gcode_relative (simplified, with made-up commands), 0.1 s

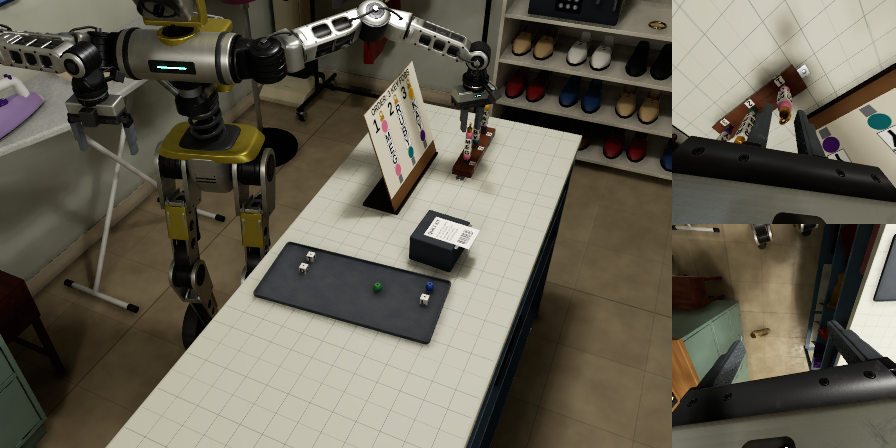R 356 -69 332, 0 0 -100, 0 100 0, 110. L -139 729 145, 0 0 -100, 42 -91 0, 30. Base. Camera 1460 680 1113, -75 -16 -64, -18 98 -4

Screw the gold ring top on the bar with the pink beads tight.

T2 G91 G1 X0.3 Y0.0 Z0.8 A0.0 B0.0 C11.9 S30.3
